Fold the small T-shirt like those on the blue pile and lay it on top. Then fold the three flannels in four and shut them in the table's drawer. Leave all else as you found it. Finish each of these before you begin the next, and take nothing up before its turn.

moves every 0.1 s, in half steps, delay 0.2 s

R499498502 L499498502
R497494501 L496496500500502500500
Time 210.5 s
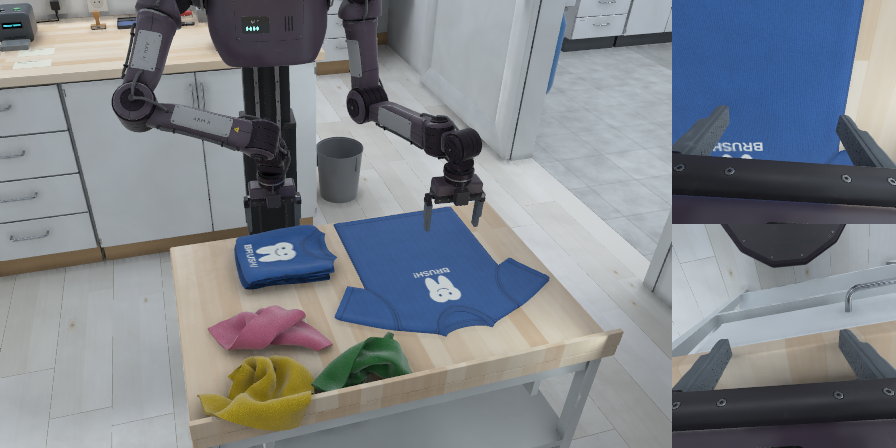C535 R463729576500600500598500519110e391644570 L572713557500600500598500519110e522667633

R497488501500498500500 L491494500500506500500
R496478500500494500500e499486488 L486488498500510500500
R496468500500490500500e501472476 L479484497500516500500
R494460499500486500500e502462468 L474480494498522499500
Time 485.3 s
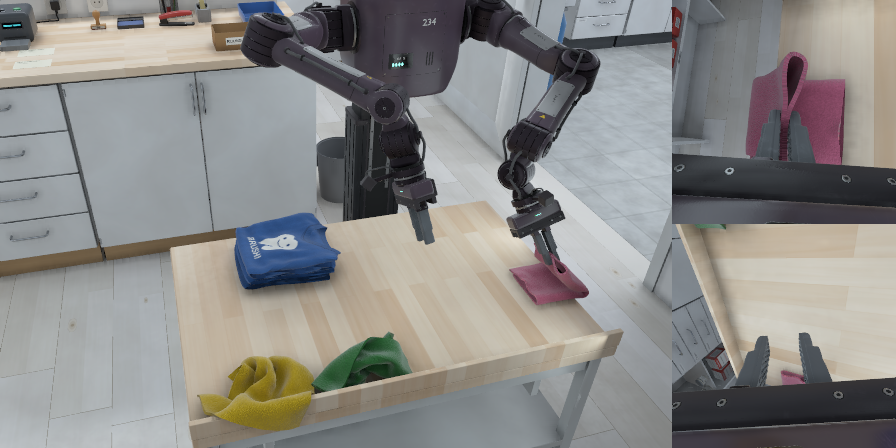C535 R550691511529589465474542587030e466603565 L623714523543579456410534473007e642634606

L482518497502500488500
L480520496502500488500
L480518498503500489500
L482518499503500490500
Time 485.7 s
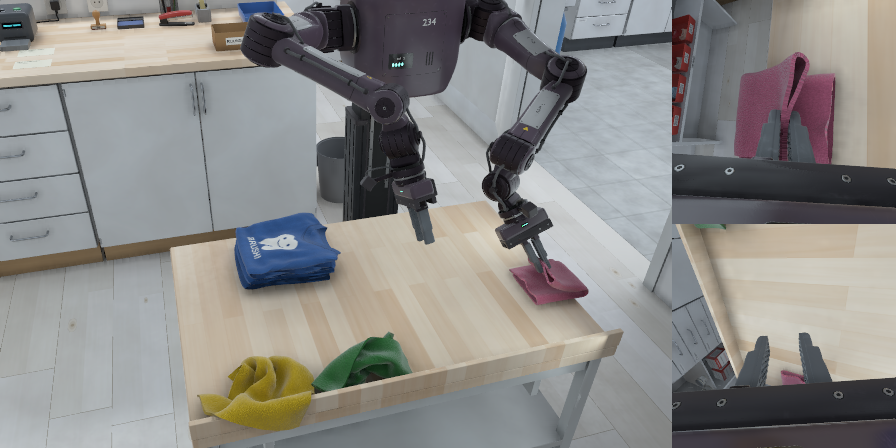C535 R550691511529589465474542587030e466603565 L620718522549576457413542474007e636636603

L484516497502500492500
L490512499502500494500
L493506502502500494500
L497502503
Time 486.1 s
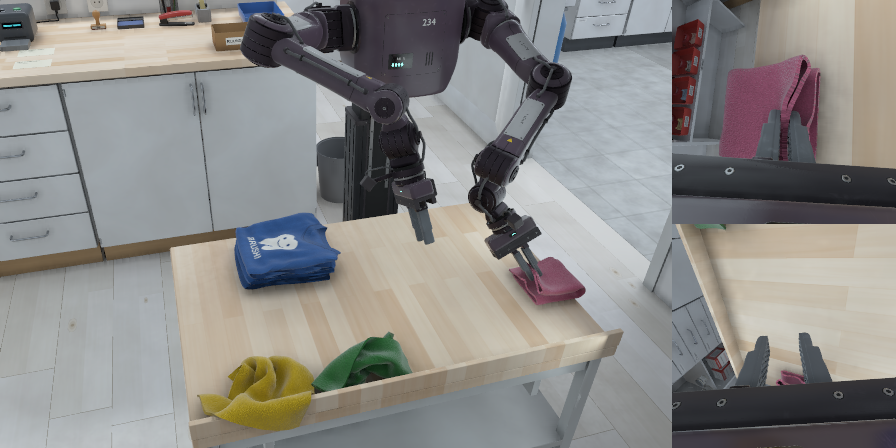C535 R550691511529589465474542587030e466603565 L616722521555573459416549475007e627639599

hold
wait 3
L503498503
L505498504
hold
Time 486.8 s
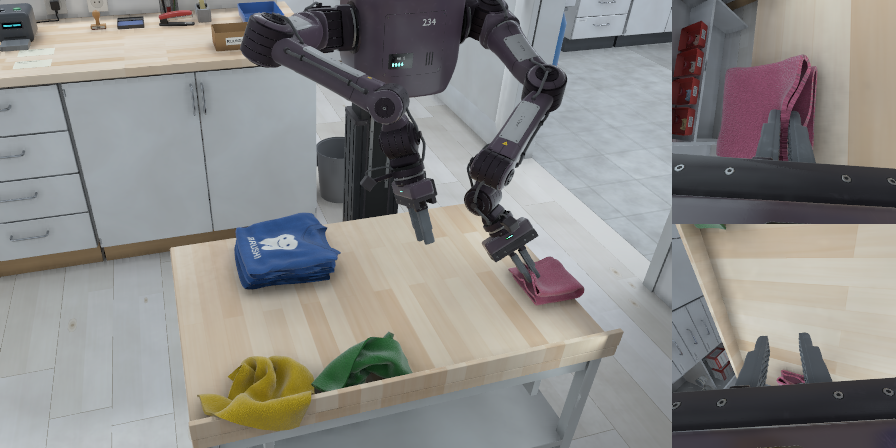C535 R550691511529589465474542587030e466603565 L615723521556572460417550476007e624640599

hold
hold
L499498504500500500523
hold
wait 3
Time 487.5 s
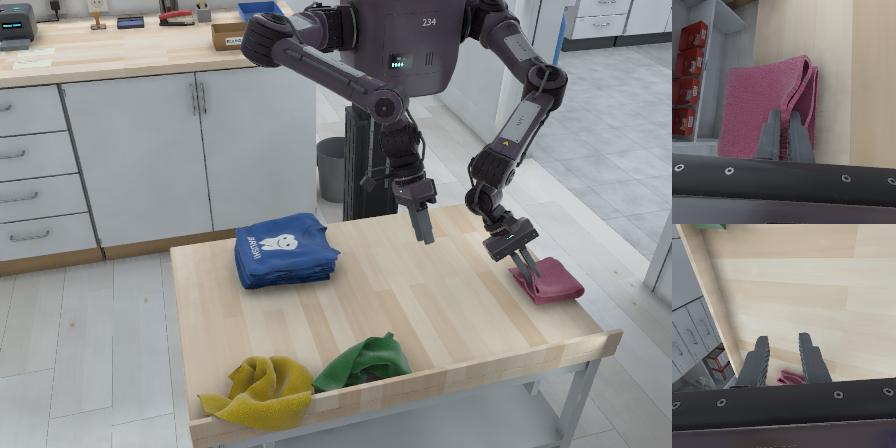C535 R550691511529589465474542587030e466603565 L616723521556573460417550476007e624640599

hold
L501498502
hold
hold
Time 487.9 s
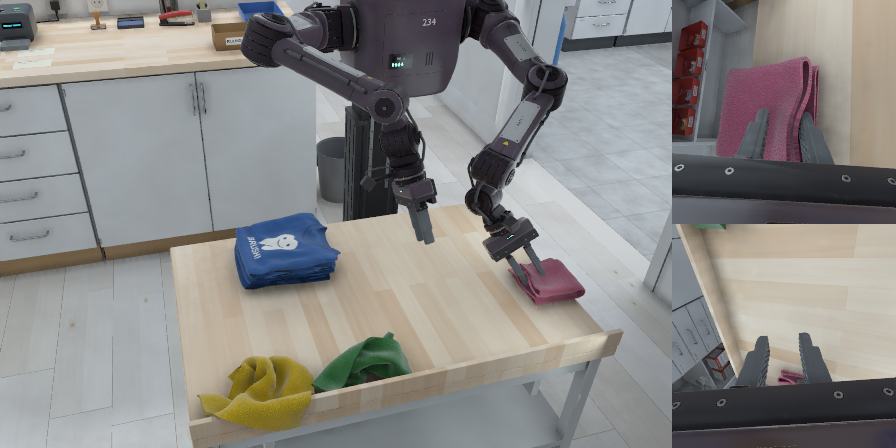C535 R550691511529589465474542587030e466603565 L616723521556573460417550476030e624640599

hold
L501496502
L501494502498498501500
L499494504
L499494504
L495492503500500500503
L487490502499500502503
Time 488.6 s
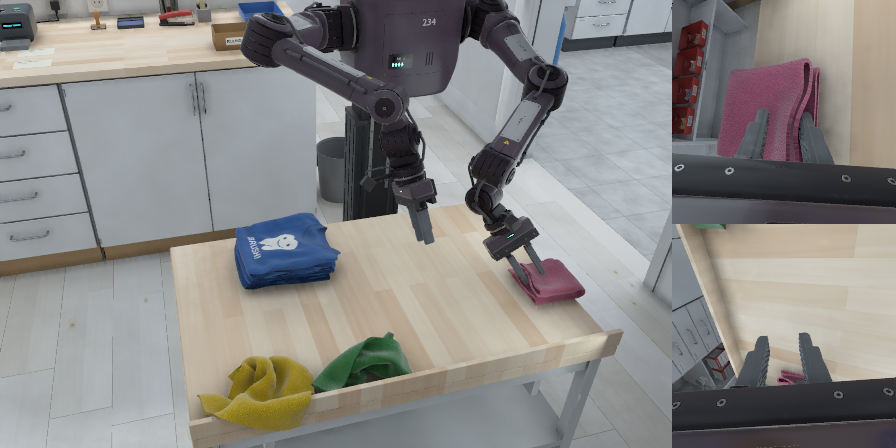C535 R550691511529589465474542587030e466603565 L616722521556572460417550474030e625640599

L477488501499500502503
L468484501499500502503
L468482503499500504500
L471480506499500504500
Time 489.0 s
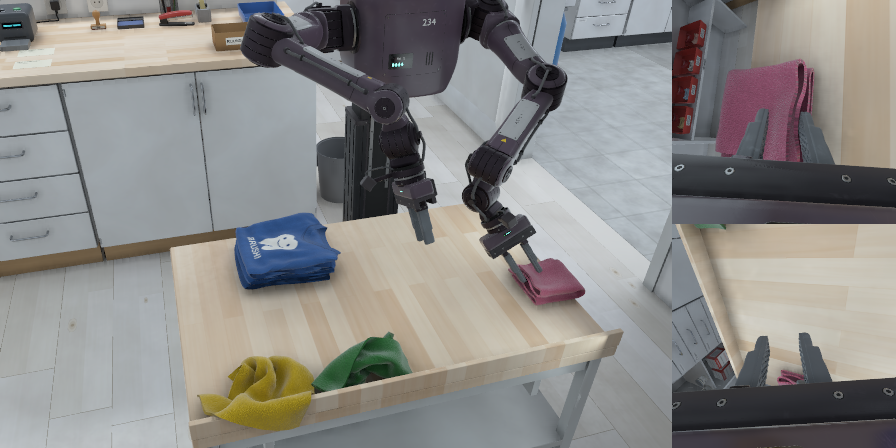C535 R550691511529589465474542587030e466603565 L613721521555573460417549475033e623640598

L480474511498500506500
L487466517499500510500
L491458522501498517503e532478505
L491448524501498523500e540460506
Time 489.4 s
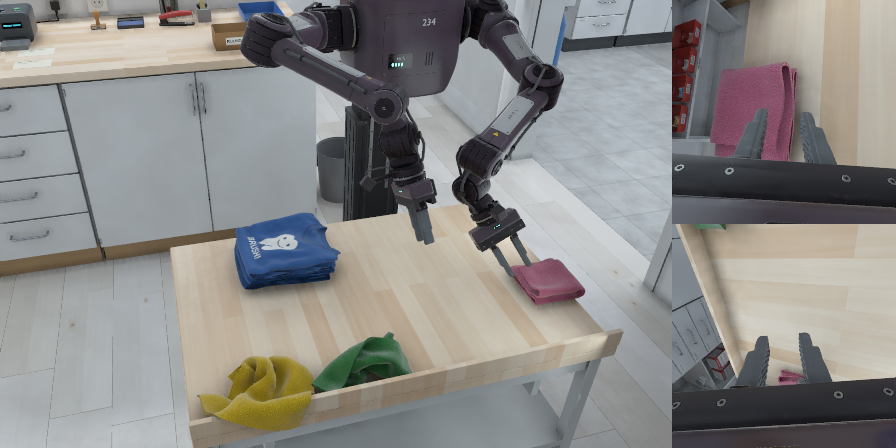C535 R550691511529589465474542587030e466603565 L606716521553574459415546474033e622639597

L487440528500498527500e547450510
L485438529501496532500e546444514
L486440527503496532500e547440516
L488446526502498528500e542450519
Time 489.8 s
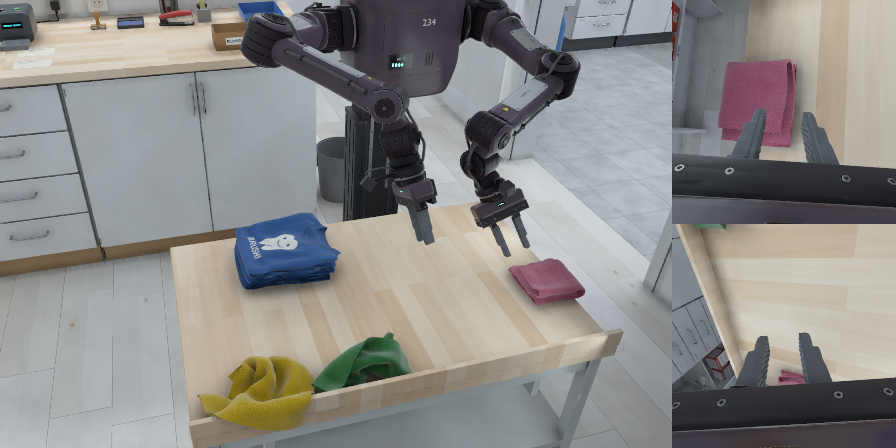C535 R550691511529589465474542587030e466603565 L604706526541582459409532473036e631631599

Re505502497 L491456522501498523500e534464519
L493466515501498517500e523474513
L495480509501498511500e511486505
L496492505501500504500e502494501
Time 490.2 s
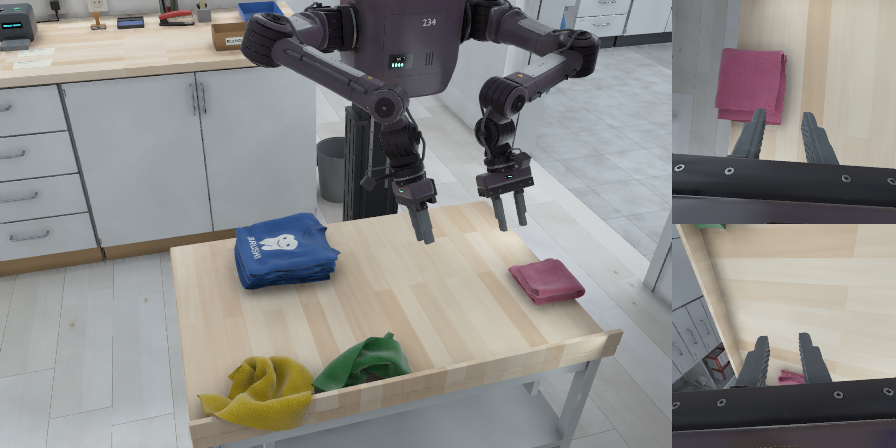C535 R550691511529589465474542587030e466603565 L601694531523589461405513472036e641620604

hold
L501498502
hold
B500497500
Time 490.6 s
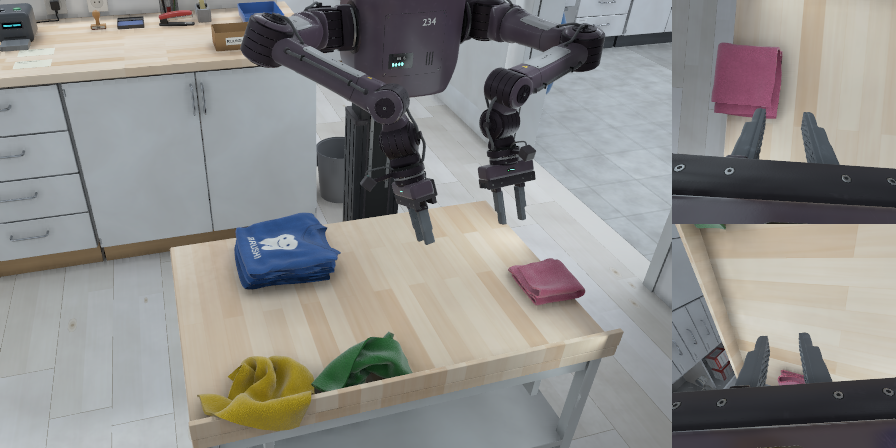C535 R550691511529589465474542587030e466603565 L600692532519590461405508471036e642618605

B500489500
B500478500
B500467501
B500458501
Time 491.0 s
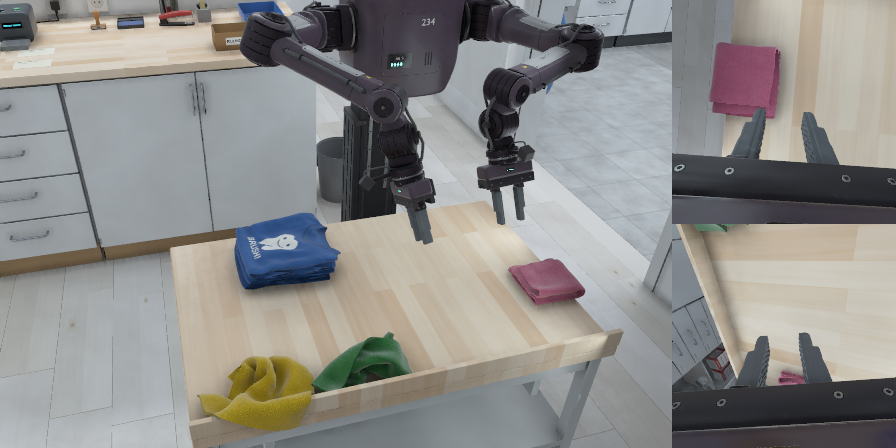C535 R547691510529589465474542587030e461603564 L597692531519590461405508471036e638618604

B500451500
B500445500
B500442501
B500443502
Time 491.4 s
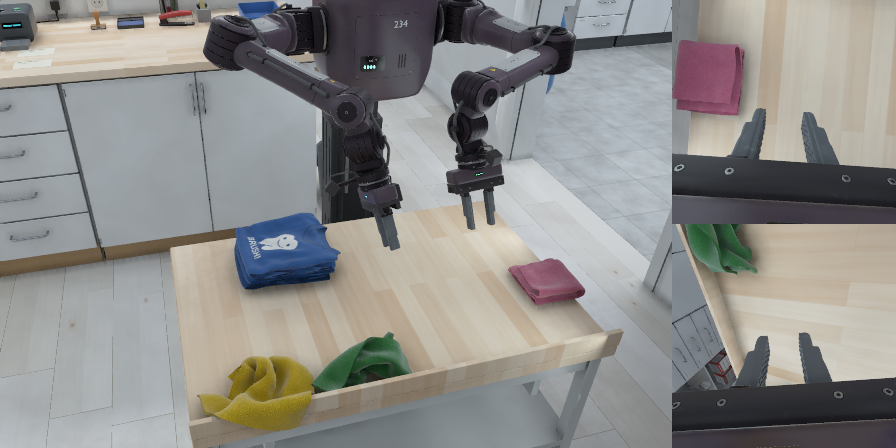C535 R526691504529589465474542587030e441603558 L576692525519590461405508471036e618618598

B500445501
B500449501
B500455501
B500464500
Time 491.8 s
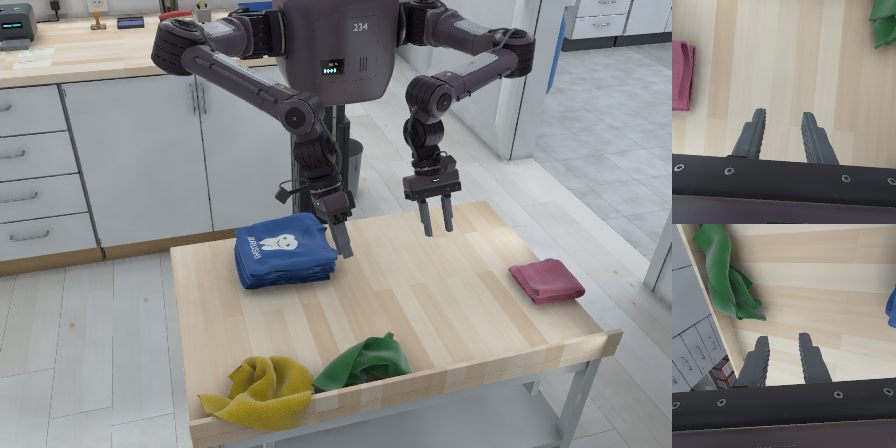C535 R503691497529589466474542587030e418603550 L553692518520590461405509471036e595618591

B500474500
B500485500
hold
hold
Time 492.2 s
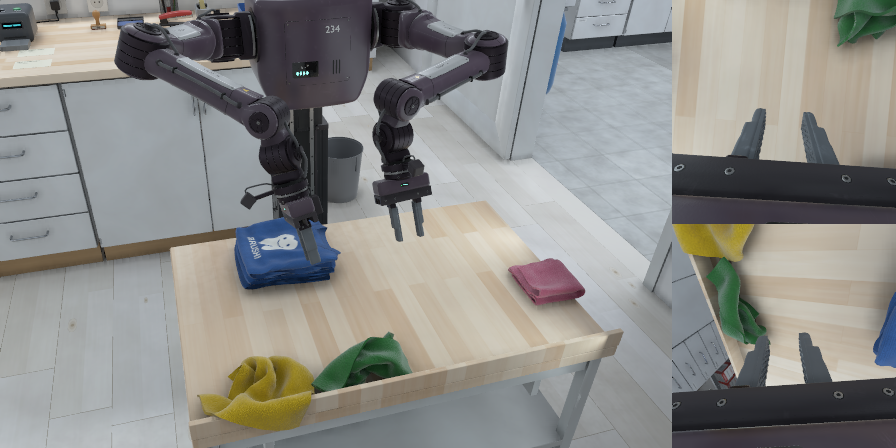C535 R491691493530589466474542587030e407603547 L541692514520590462405509471036e584618588

hold
hold
hold
hold
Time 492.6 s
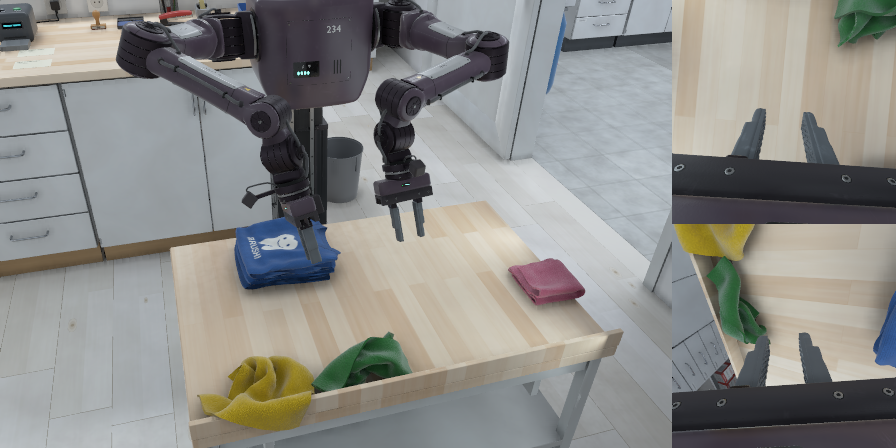C535 R492691493529589465473542587030e407603547 L542692515520590461405508471036e584618588

hold
hold
hold
R501498498498500499510 L503500499499500504514
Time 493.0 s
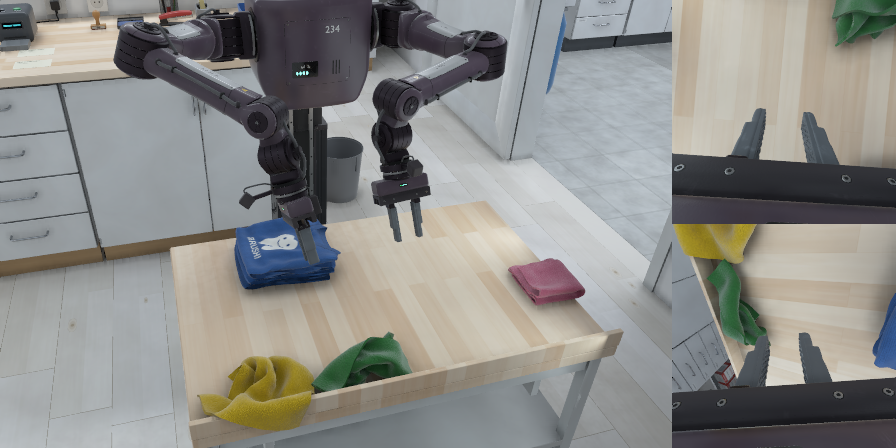C535 R491691493529589466474542587030e407603547 L541692515520590461405508471036e583618587

R500498494 L506502495498498508500e508494502
R500500485496502501500 L510506488496496513500e514490509
R503500478493502502500 L514508481494494519500e522504515
R504500468491502501500 L519512472492492527500e531518522
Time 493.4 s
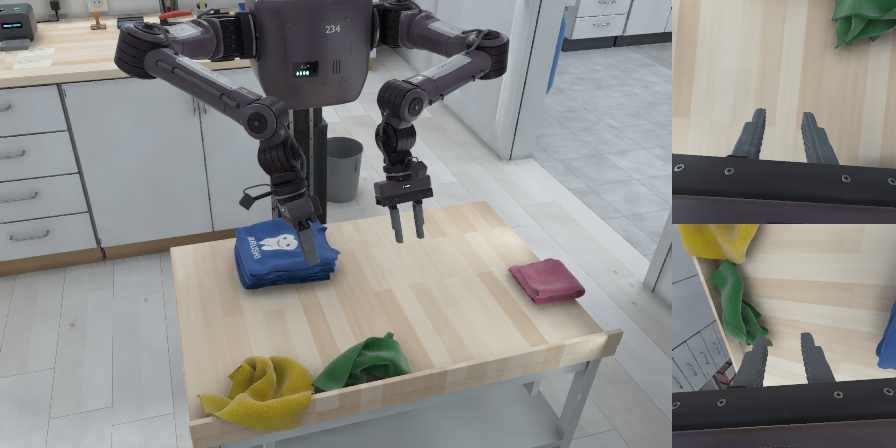C535 R491691492529589465474543586039e407603547 L542692513517590461405504470036e585617588

R504498459489502501500 L523516467492490533500
R504498455489502501500 L526516464493488536500
R504498455487502500500 L524514463493488537500
R503500457487502500500 L524514463493490537500
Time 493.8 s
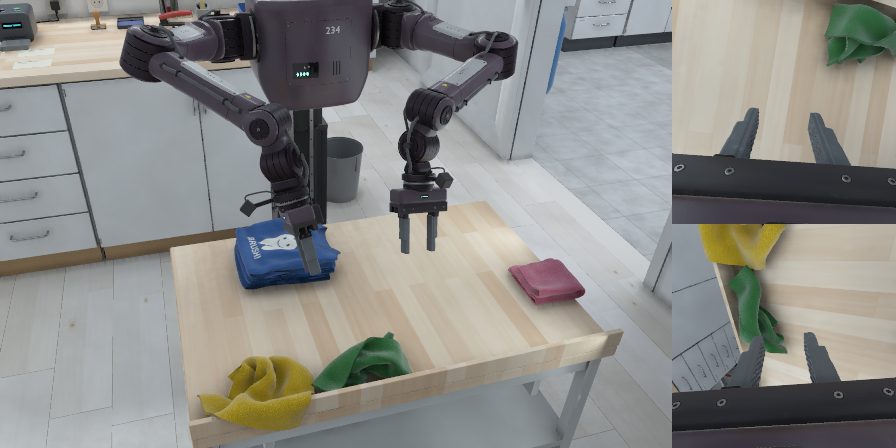C535 R492691482528586457475549583040e411605545 L547696505498590456410480462050e592621595

R503500457487504500500e526506491 L524512463495490536500
R503498457487504500500e528502492 L523512465497490537500
R503498457489504501500 L521512465497490537500
R502498465492502500500 L519512472499492531500
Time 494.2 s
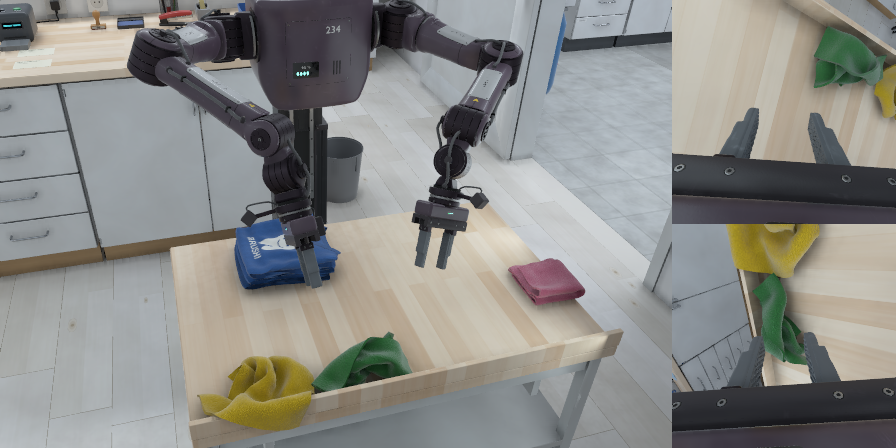C535 R493692473526582450476556579040e413606544 L552699498480586453420457457050e595626598

R500498473492502500500 L515508479501494523500
R499498483 L509504486500498515500
R499498491496500499500 L502500492499498510500
R499498497
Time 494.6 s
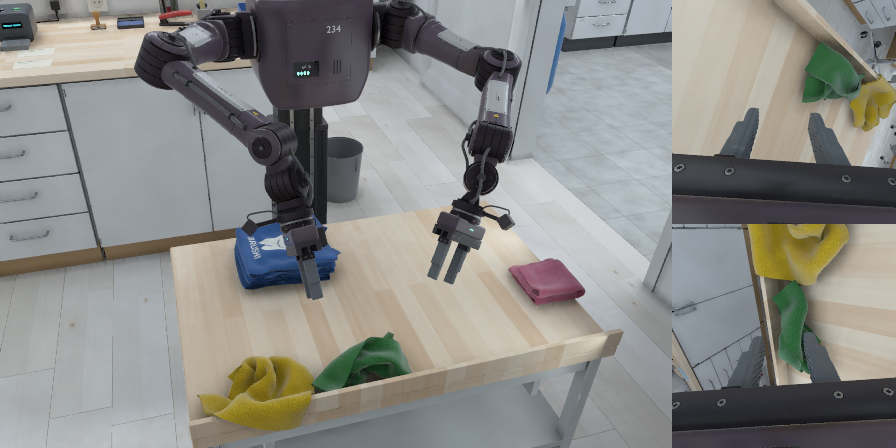C535 R494692465525579444477561576040e418607543 L556702491464579451434441453050e594631599

hold
L499500504
hold
R499498502
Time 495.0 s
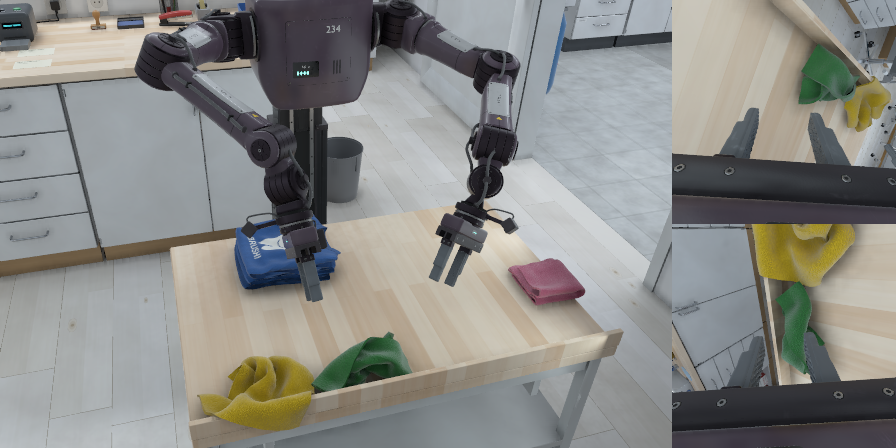C535 R494692465526578444478562575040e417607543 L556702491462578451436439453050e594632599

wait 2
L497498501
R499496502
hold
L499498504
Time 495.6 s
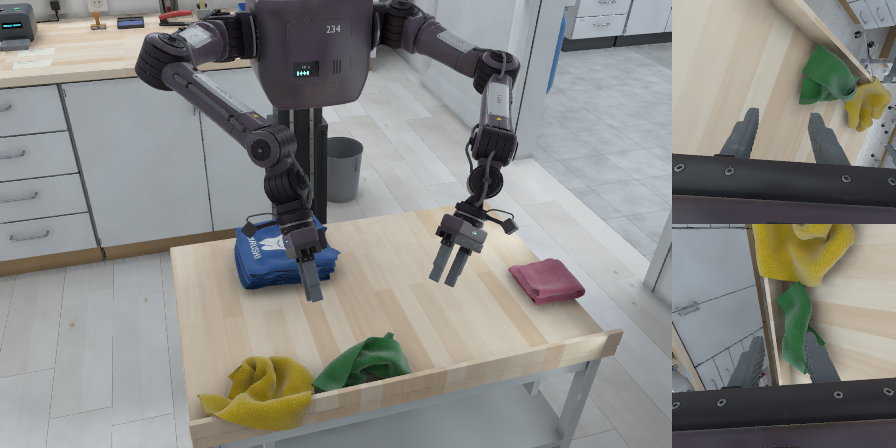C535 R494692465526578444478562576040e417607543 L556702491462578451436440453050e594632598

hold
L497496501500502500490
L495496496499502496500
L493494489497504491500
L488490484493508487500
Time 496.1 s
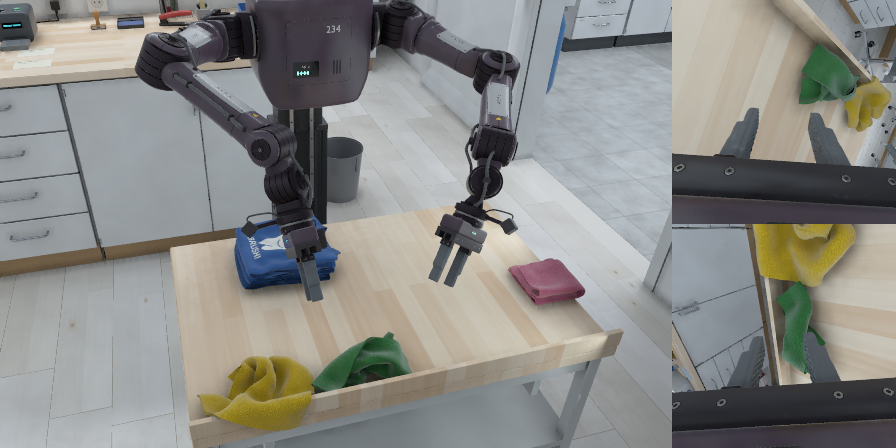C535 R494692464526578444478562575040e417607543 L556702490462579451435440453050e594631598

L484488476493510483500
R499498504 L480486471492512479500
L477484466491514476500
L476482461489516474500
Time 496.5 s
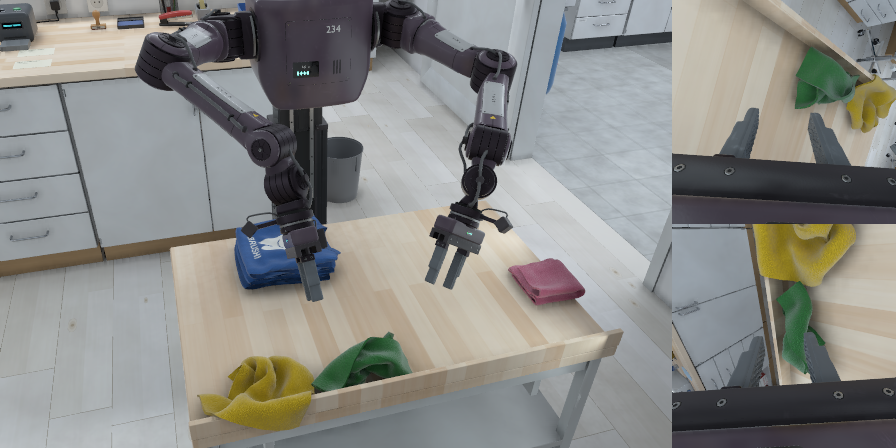C535 R494692464526578444478562575040e417607543 L553700486468580450426446460050e589629593

L475482459488516471500
L475482459488516471500
L475482459488516471500
L475480459488516471500
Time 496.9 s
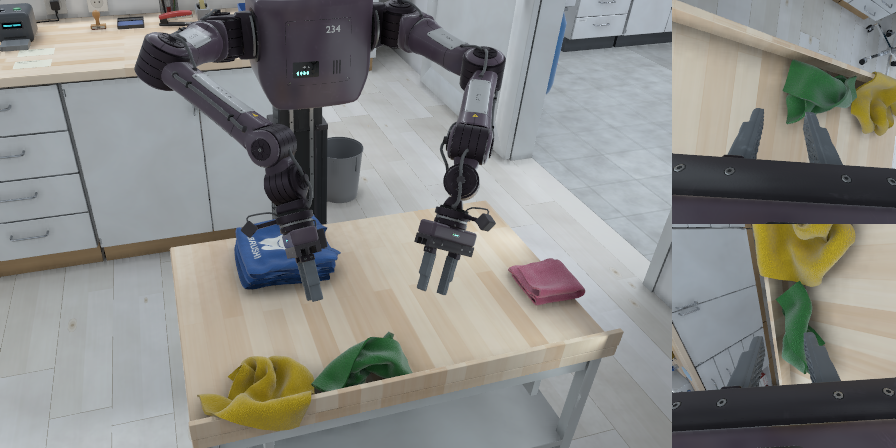C535 R494692464526578444478562576040e417607543 L548697476478582446412459474040e579625585

L474480463490516472500
L477482466491514474500
L480484469490512478500
L485486474491510481500
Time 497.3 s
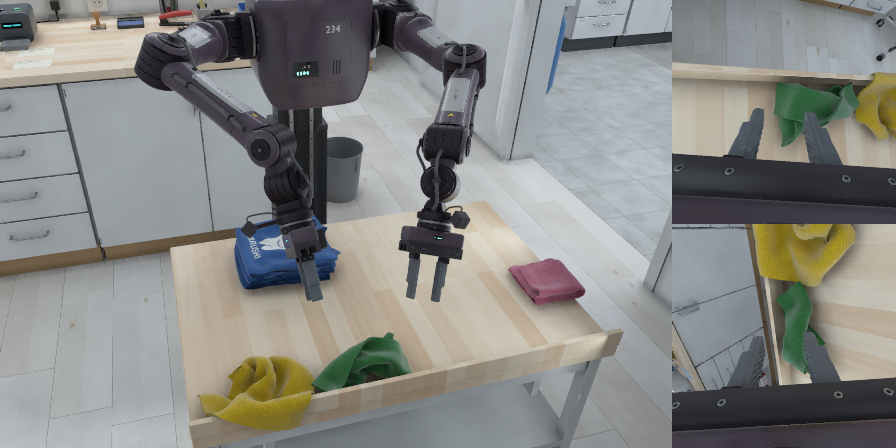C535 R494692464526578444478562576040e417607543 L543694468487581443404476487040e570622580

L491488482494508486500
L493490489495506490500
L497494497
hold
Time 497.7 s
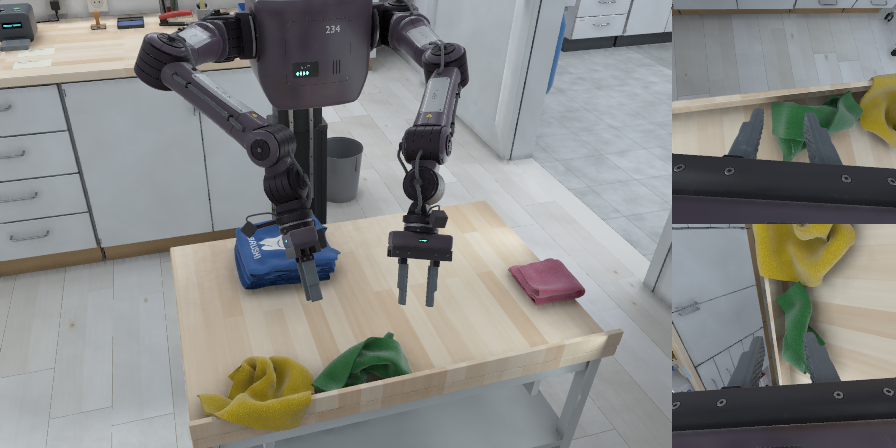C535 R493692464526578444478562576040e417607543 L539691461494579439401489496040e560621576

L502498507500500500500
hold
hold
hold
hold
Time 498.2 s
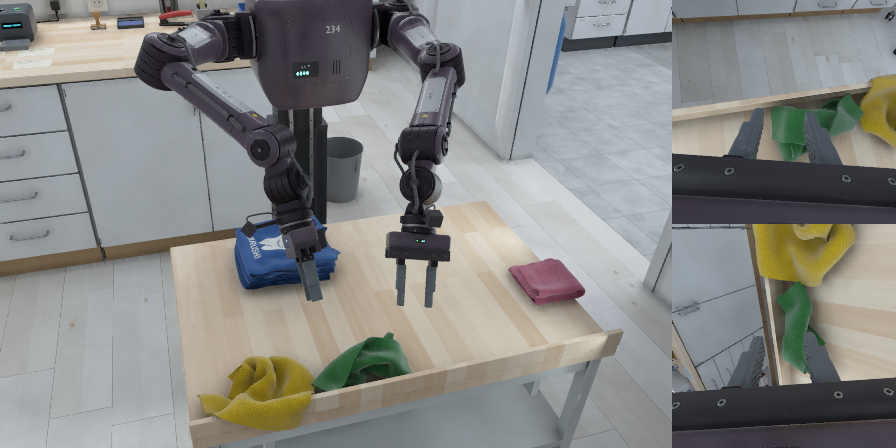C535 R493692464526578444478562576040e417607543 L539690460495578438400492497040e558620576

L502498507
L503498509
hold
hold
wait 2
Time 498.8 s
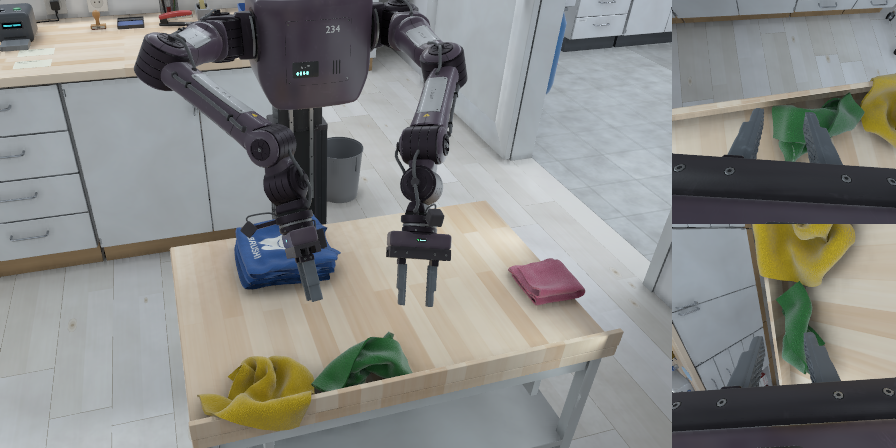C535 R493692465526578444478562576040e417607543 L539690460495578438400492497040e559620576

L501504504
R501496503e509508499 L501510504e485516495
Re506514500 L500518506e487526496
Re504518501 L500522506e489532496
Re504520501 L503530505e489538496
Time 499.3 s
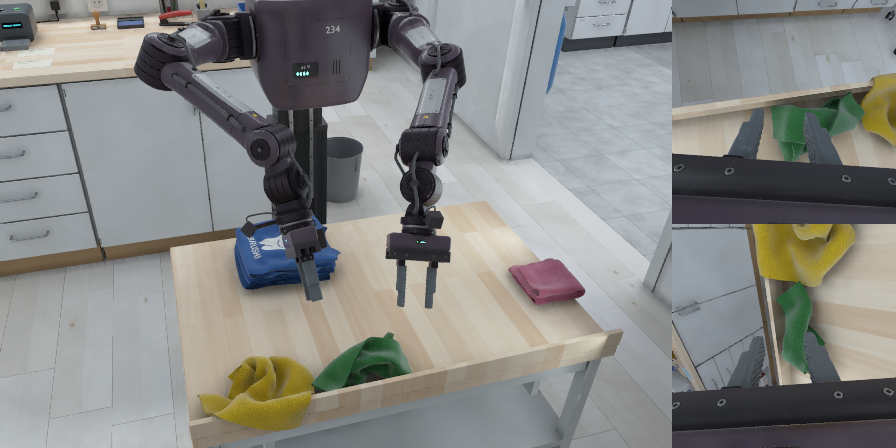C535 R493692464526578444478562575040e417608543 L539692460495578438400492497040e559623576

Re504524501 L503534505e489542496
Re504524501 L503534505e489542496
Re506522502 L503534505e489542496
Re506526502 L500536506e489544496
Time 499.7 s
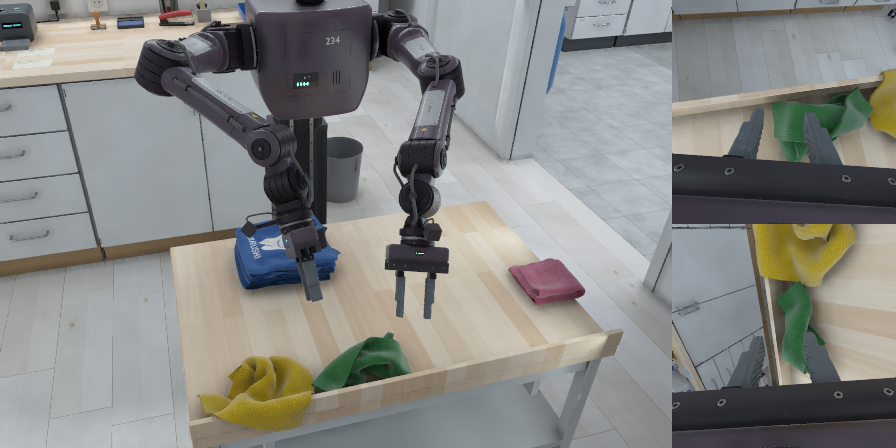C535 R494691464526578444478562575040e416612544 L539700460495578438400491497040e559630576

Re506526502 L500532506e489542496
R501498503e508522502 L501526504e486538498
Re508518500 L501520504e486530498
R501500504 L500516506e489522496
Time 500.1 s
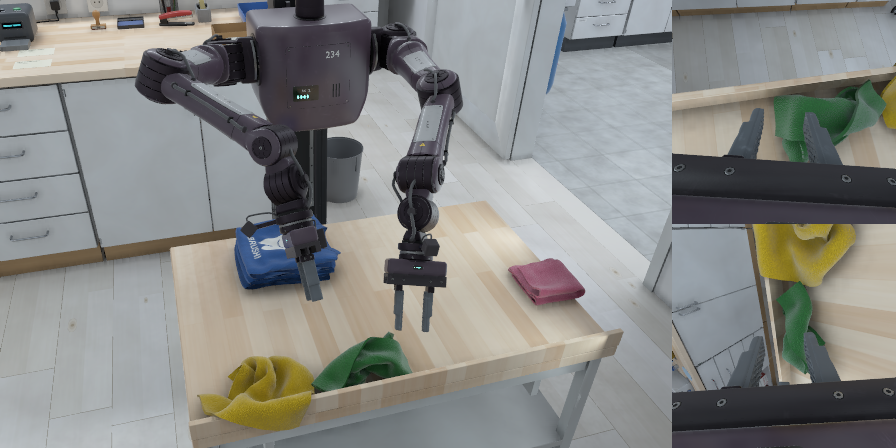C535 R493691464526578444478562576040e416617545 L539708460495578438400492497040e559638576

Le489514495
hold
hold
L503500505500500500503
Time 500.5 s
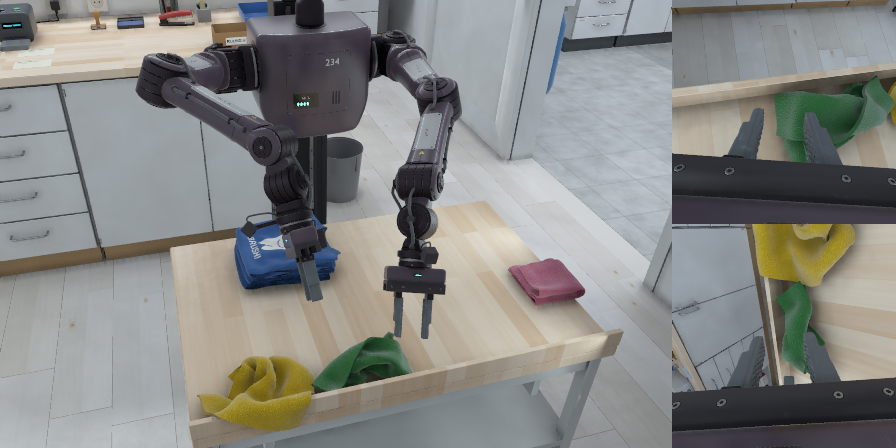C535 R494692465526578444478562576040e415618546 L539710460495578438400492497040e559640576

L503506505
L503514505
L503522505
L505526506
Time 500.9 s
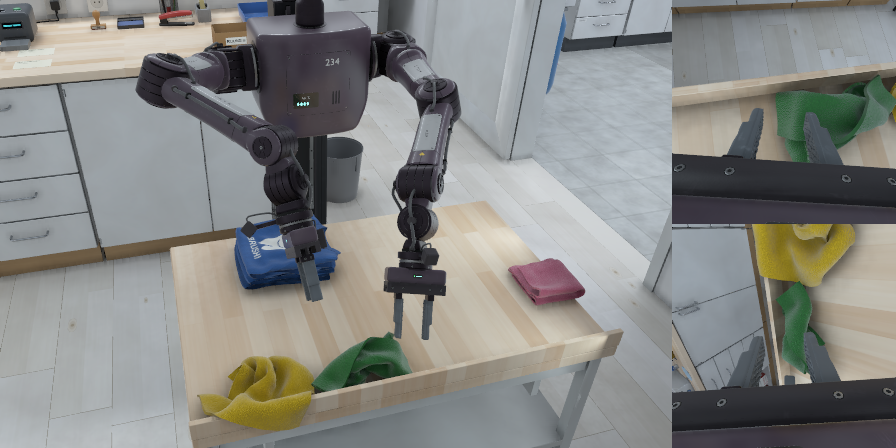C535 R493692464526578444478562576040e415618546 L539712460495579438400492497043e559641576

L505528506
L503524503498500499503
L501520504
L498516506
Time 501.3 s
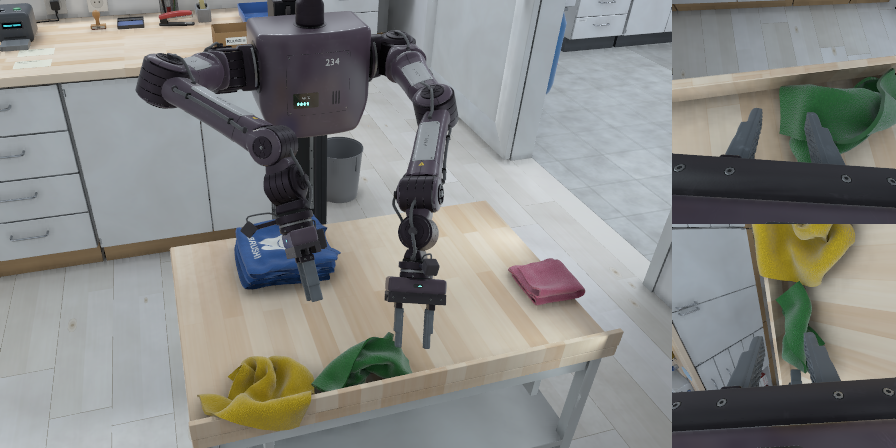C535 R493692464526578444478562576040e415618546 L540718460495578438400492497046e557645576

L498512506
L496512505
L496510505
L496508505
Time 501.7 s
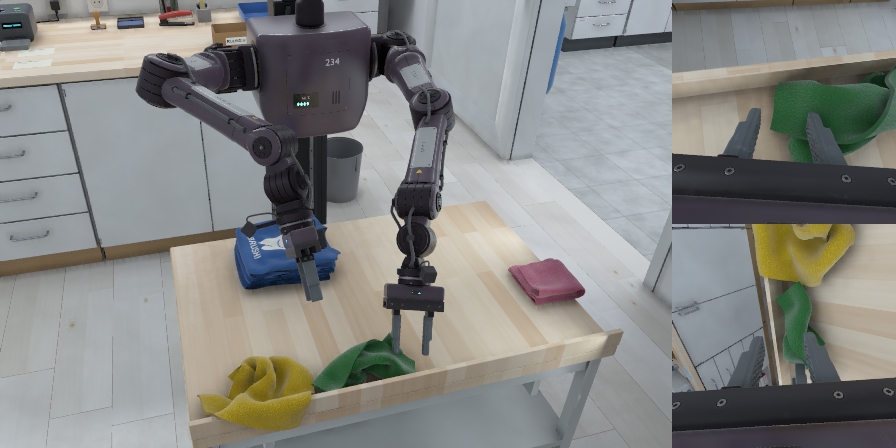C535 R493692465526578444478562576040e415618546 L539721460495578438400492497046e556647576

L496506505
hold
hold
hold
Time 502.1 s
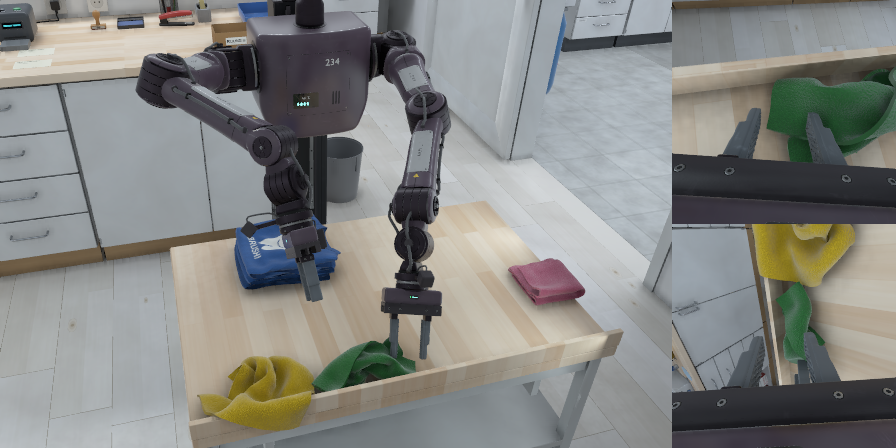C535 R493692464526578444478562576040e415618546 L538723460495578438400492497046e554648575

L503500505500504500504
L503504505500508500500
L503508505500512500500
L503510503500516500500
L503508505500514500500
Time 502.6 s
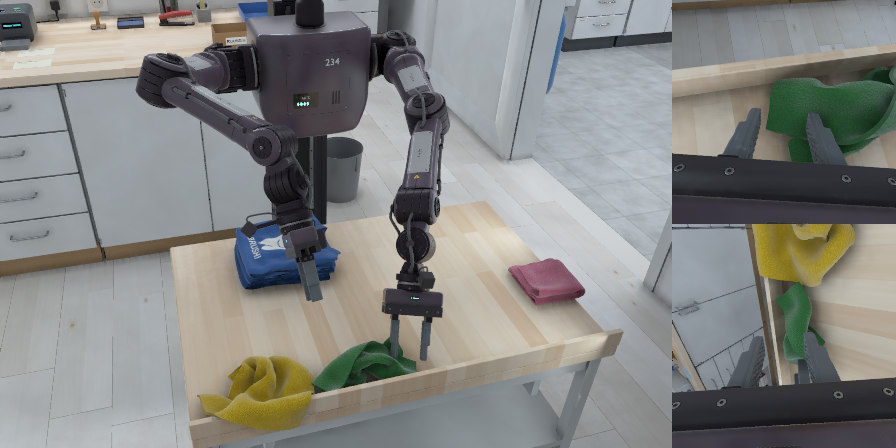C535 R493692465526578444478562576040e415618545 L539724459493578438400492501046e553649575

L502504507500510500500
hold
L501500509501502498500
L501500509
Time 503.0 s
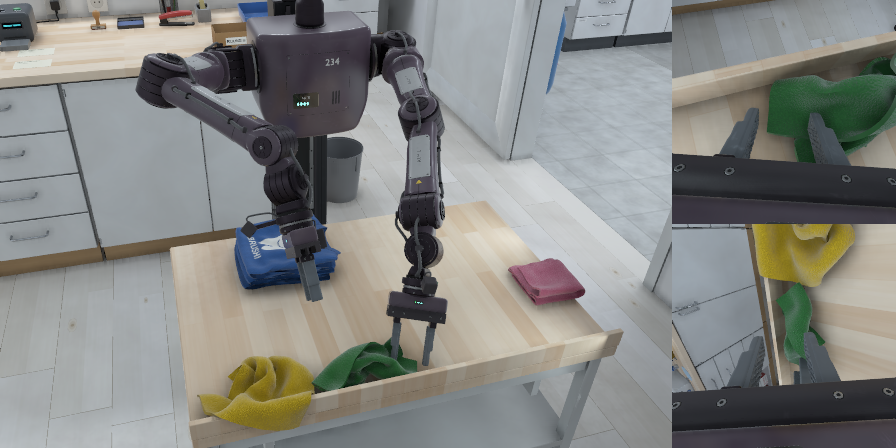C535 R493692465526578444478562575040e415618545 L539726458487578439401492511050e549651575

hold
hold
hold
L501502511
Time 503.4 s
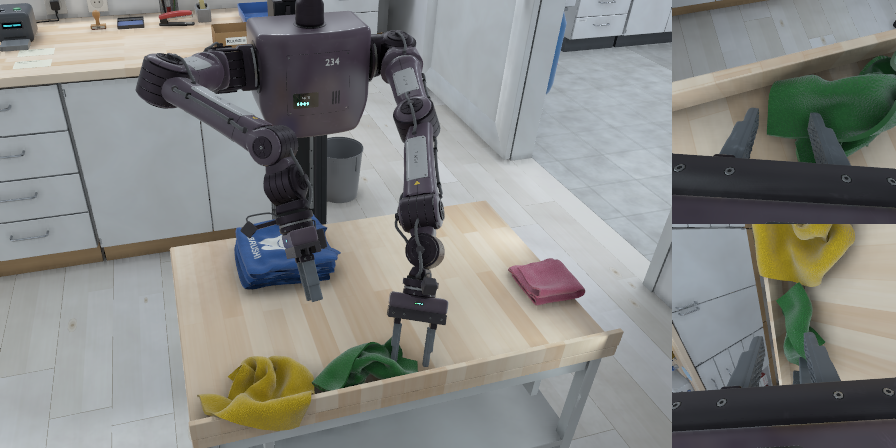C535 R493692465526578444478562576040e415618545 L539726458487578439401492511050e548652575

L500504508
L500504508
L498504508
L500504508
hold
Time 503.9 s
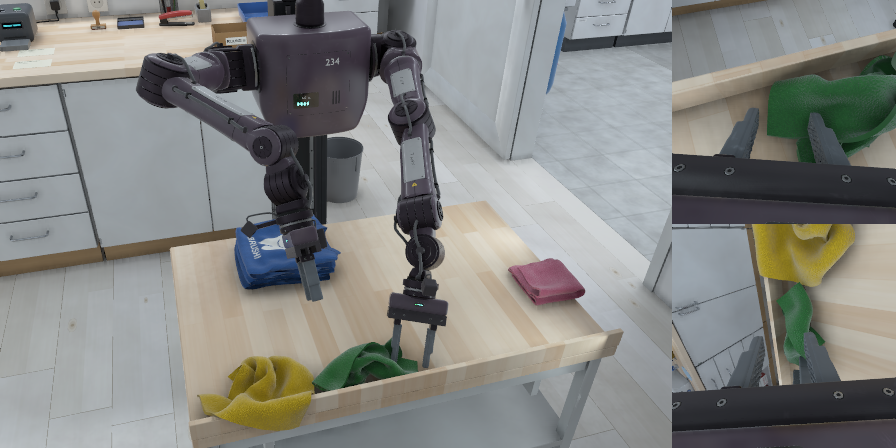C535 R493692465526578444478562575040e415618545 L539726458487578439401492511050e545653575

hold
L500504508
hold
hold
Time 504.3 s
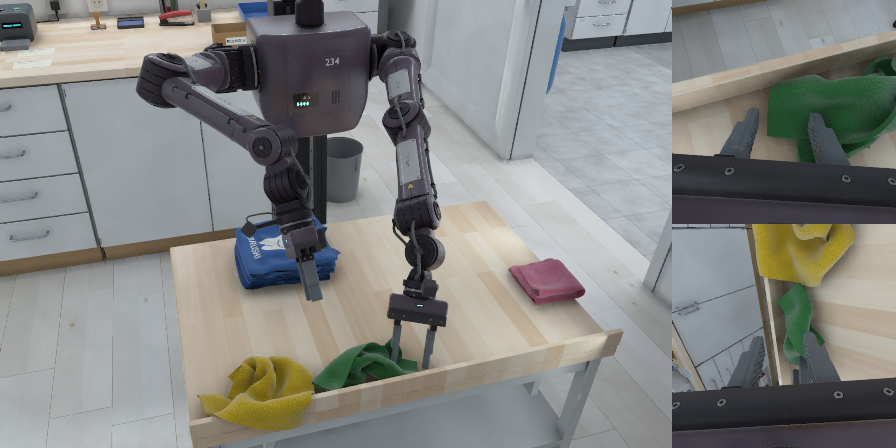C535 R493692465526578444478562575040e415618545 L539726458487578439401492511050e542654575

L501504511
hold
hold
hold
